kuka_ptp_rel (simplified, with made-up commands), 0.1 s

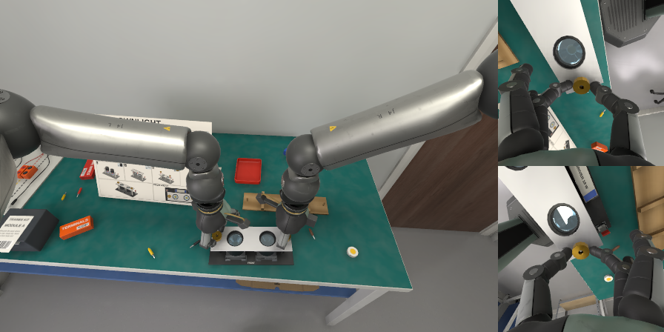R joints 105 21 -127 116 -56 -1 -154, 430 -104 917, 0 0 -100, 90 -44 0, 26, tips 0 -23 145, 23 79 144, 0 21 147, -23 78 145. L joints 91 25 -110 112 -72 -6 151, 431 88 916, -1 0 -100, -90 44 1, 26, tips 0 23 145, 23 -78 145, 0 -21 147, -23 -80 145. Torso joints 806. Base. Head 0 48. Camera 134 0 1531, 67 0 -74, 0 -100 0

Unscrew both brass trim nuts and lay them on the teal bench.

R: PTP_REL {A1 -0.86, A2 0.56, A3 1.12, A4 -0.11, A5 -1.13, A6 -0.40, A7 9.21}
R: GRIP(28.1)
R: SET_thumb({thumb_x 0.0, thumb_y -1.4, thumb_z 0.0})
R: SET_middle({middle_x 0.0, middle_y 1.5, middle_z 0.0})
L: PTP_REL {A1 1.17, A2 -0.46, A3 -1.40, A4 0.20, A5 1.17, A6 0.62, A7 -9.09}
L: GRIP(28.4)
L: SET_thumb({thumb_x 0.0, thumb_y 1.6, thumb_z 0.1})
L: SET_middle({middle_x 0.0, middle_y -1.4, middle_z 0.0})
